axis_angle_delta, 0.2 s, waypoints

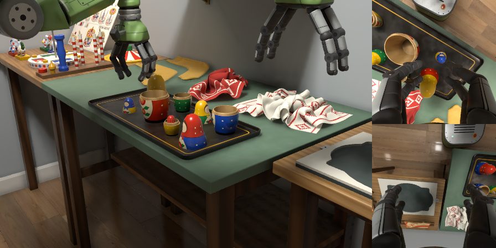R 479 -351 235, 0 0 -100, 0 100 0, 126, tips 18 -74 147, 18 74 147, -18 74 147, -18 -74 147. L 499 184 115, 0 -1 -100, -36 93 -1, 46, tips 18 31 146, 18 -31 147, -18 -32 146, -18 32 146. Camera -162 -755 399, 63 69 -36, 73 -68 -3

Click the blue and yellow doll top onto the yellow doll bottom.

right position: 0.0 0.0 0.0; rotation: -0.95 0.15 -0.28 0.1
left position: 0.4 2.8 0.1; rotation: 0.14 -0.01 0.99 3.5; gripper: 4.7; thumb: 0.0 0.0 0.0; index: 0.0 -0.1 0.0; middle: 0.0 0.1 0.0; ring: 0.0 -0.1 0.0
